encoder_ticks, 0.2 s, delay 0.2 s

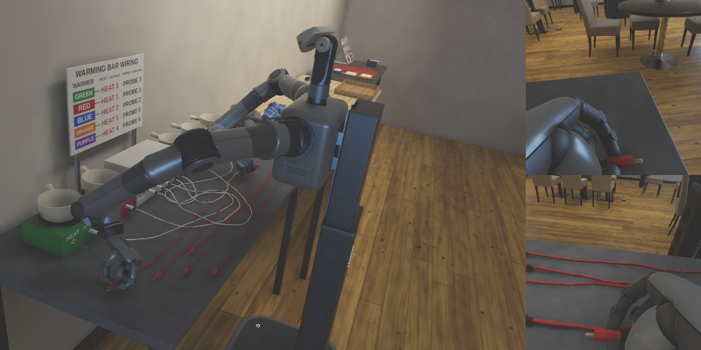R joints 78 66 -113 94 -77 87 60, 366 -327 24, 0 -51 -86, -97 20 -12, 0, tips 17 34 107, 25 56 109, 6 44 66, -13 40 59. L joints 69 81 -110 70 -85 86 23, 379 579 23, 0 51 -86, 97 19 12, 0, tips 16 -33 108, 25 -55 109, 6 -44 66, -13 -41 58. Torso joints 701. Base. Camera -207 1378 827, 25 -88 -41, -93 -33 13
2941,2800,766,3114,1173,3039,2729,0,17,34,107,25,56,109,6,44,66,-13,40,59,2832,2975,791,2842,1082,3022,2310,0,16,-33,108,25,-55,109,6,-44,66,-13,-41,58,701,0,0,2048

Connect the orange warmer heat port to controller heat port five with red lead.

2963,2819,775,3142,1181,3064,2740,0,18,37,106,25,53,107,6,45,65,-13,42,58,2859,3005,797,2880,1072,3052,2318,0,18,-38,106,25,-50,107,6,-44,66,-13,-43,58,701,0,0,2048
